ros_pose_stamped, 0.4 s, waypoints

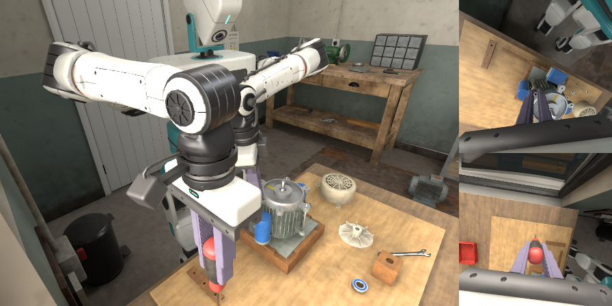R 583 -299 260, 0 0 -100, -98 -18 0, 28. L 417 -76 186, 5 20 -98, -71 70 10, 10. Base. Camera 808 -420 597, -73 49 -49, 57 82 -2
right_pose: {position: {x: 0.5829, y: -0.2992, z: 0.2600}, orientation: {x: -0.767, y: 0.641, z: 0.001, w: 0.001}}
right_gripper: {position: 0.0285}
left_pose: {position: {x: 0.4175, y: -0.0759, z: 0.1861}, orientation: {x: -0.381, y: 0.919, z: 0.082, w: 0.062}}
left_gripper: {position: 0.0099}
base: {forward: 0.0000, left: 0.0000, turn_left: 0.000}

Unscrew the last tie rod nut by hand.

right_pose: {position: {x: 0.5831, y: -0.2986, z: 0.2612}, orientation: {x: -0.768, y: 0.641, z: 0.001, w: 0.001}}
right_gripper: {position: 0.0003}
left_pose: {position: {x: 0.4173, y: -0.0752, z: 0.1849}, orientation: {x: -0.589, y: 0.802, z: 0.065, w: 0.080}}
left_gripper: {position: 0.0086}
base: {forward: 0.0003, left: 0.0000, turn_left: 0.000}
